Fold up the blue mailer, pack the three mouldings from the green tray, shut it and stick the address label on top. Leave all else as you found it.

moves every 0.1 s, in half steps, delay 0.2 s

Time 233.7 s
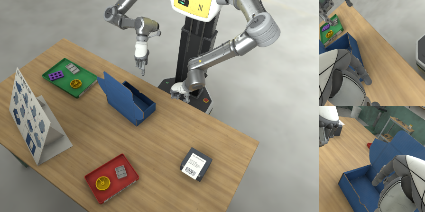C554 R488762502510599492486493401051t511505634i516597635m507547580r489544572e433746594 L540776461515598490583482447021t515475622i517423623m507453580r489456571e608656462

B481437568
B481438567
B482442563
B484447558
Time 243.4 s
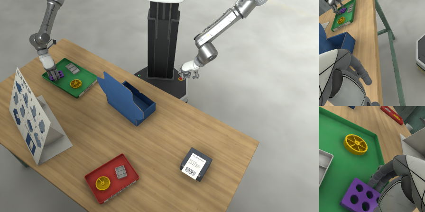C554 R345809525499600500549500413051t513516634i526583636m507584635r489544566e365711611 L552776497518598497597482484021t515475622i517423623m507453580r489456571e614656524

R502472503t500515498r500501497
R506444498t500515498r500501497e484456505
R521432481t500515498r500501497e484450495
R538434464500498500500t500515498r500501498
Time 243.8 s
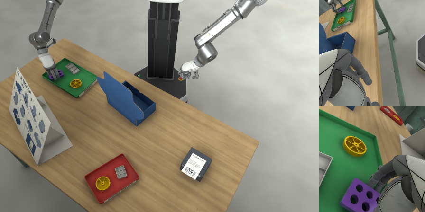C554 R346803525499600500548500413051t513516634i526583636m507584635r489545562e363706613 L551776497518598497597482484021t515475622i517423623m507453580r489456571e614656524

R557442449500496500500t500515498r500501499
R572450443499494498500t500515498
R581450448499494498500t500515498
R585448460500494500500t500515498
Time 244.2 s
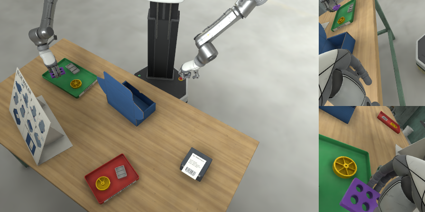C554 R357791514499600500551500414051t513516634i526583636m507584635r489546560e361698609 L552776497518598497597482484021t515475622i517423623m507453580r489456571e615656524

R591446474500492500500t500515498
R596446487499490498500t500515498e496468485
R599450495499492498500t500515498e497472490
R601456501500492500500t500515498
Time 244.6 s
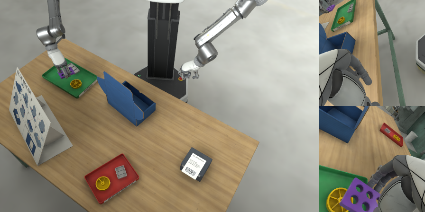C554 R376780507499600500556500417051t513516634i526583636m507584635r489546560e360691606 L552776497518598497597482484021t515475622i517423623m507453580r489456571e614656524

R602460505499490498500t500515498
R603466507500490497500t500515498
R606474504500490497500t500515498
R608482500500492500500t500515498
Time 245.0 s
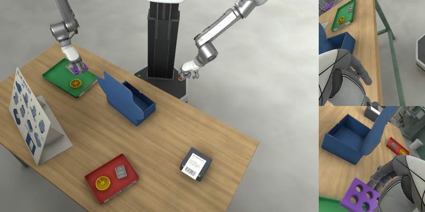C554 R398771508499600500561500421051t513516634i526583636m507584635r489546560e360688605 L552776497518598497597482484021t515475622i517423623m507453580r489456571e614656524

R609488495500492500500t500515498
R609496488499490498500t500515498
R604504478499490498500t500515498
R603512470499492498500t500515498m499493498
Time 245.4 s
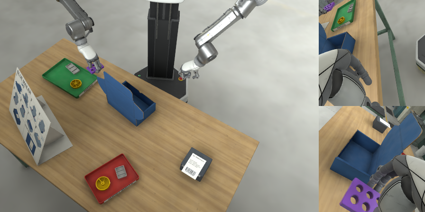C554 R422769506499600500567500425051t513516634i526583636m507583635r489546560e363697598 L552776497518598497597482484021t515475622i517423623m507453580r489456571e614656524

R598518461500494500500t500515498
R593522454500494500500t500515498
R590524447499494498500t500515498
R585530443499494498500t499515498
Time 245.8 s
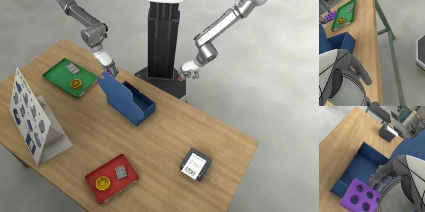C554 R443773497500600500571501429051t513516634i525583636m506583635r489546560e372712584 L552776497518598497597482484021t515475622i517423623m507453580r489456571e614656524

R580532439500494500500t499515498i500492499
R576532435498496501500t499515498
R572534430497496500500t499515498
R563532434497496500500t499515498
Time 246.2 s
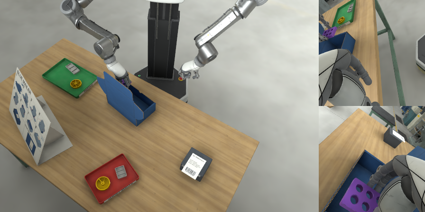C554 R461781483500600501573501432051t513516634i526583636m506583635r489546560e387723567 L552776497518598497597482484021t515475622i517423623m507453580r489456571e614656524

R538520461t499515498
R512504489t499515498
Rt499515498
Rt499515498
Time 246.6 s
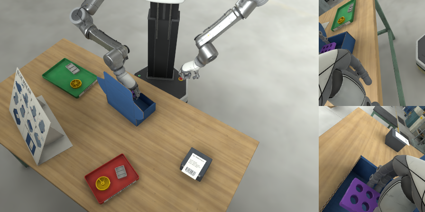C554 R470786473500600501575501434051t513516634i526583636m506583635r489546560e397726559 L552776497518598497597482484021t515475622i517423623m507453580r489456571e614656524

Rt499515498
Rt499515498
R498500501t499515498
Rt499515498
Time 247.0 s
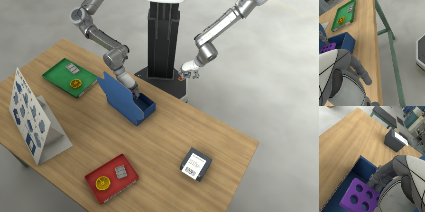C554 R470785474500600500575500433051t513516634i526583636m506583635r489546560e397726559 L552776497518598497597482484021t515475622i517423623m507453580r489456571e614656524

Rt499515498
Rt499515498
Rt499515498
Rt498515498
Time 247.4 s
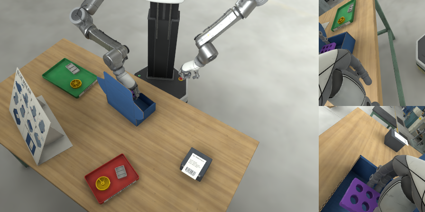C554 R469786474500600500575500433051t513516634i526583636m506583635r489546560e397726559 L552776497518598497597482484021t515475622i517423623m507453580r489456571e614656524

R500514500t498515498
R498542501t498515498
R500562503t498515498
R498568501t498515498
R500562500t498515498
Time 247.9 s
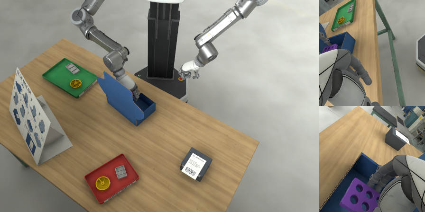C554 R469792473500600500575500433051t513516634i526583636m506583635r489546560e399730560 L552776497518598497597482484021t515475622i517423623m507453580r489456571e614656524

R501554502t498515498
R500542503t498515498m500493499
R500528503t498515498
R498516501t498515498
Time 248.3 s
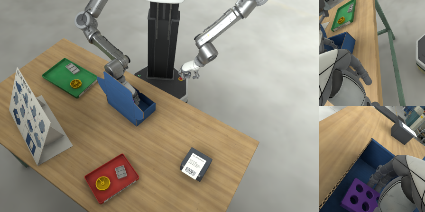C554 R469806473500600500575500433051t513516634i526583636m506583635r489546560e403735561 L552776497518598497597482484021t515475622i517423623m507453580r489456571e614656524

R501506502t498515498m500493498
Rt498515498
R500500503t498515498i499492499
Rt498515498
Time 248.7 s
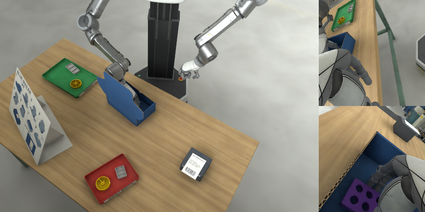C554 R469809473500600500575500433051t513516634i526583636m507583635r489546560e404736561 L552776497518598497597482484021t515475622i517423623m507453580r489456571e614656524

Rt499508499i499496499m500497499
Rt500501500i501500500m500500501
Rt500499500i500501500m500501500
hold
Rt500499500i500501500m500501500
Ri500502500m500502500
Rt499496500i500506500m500506500
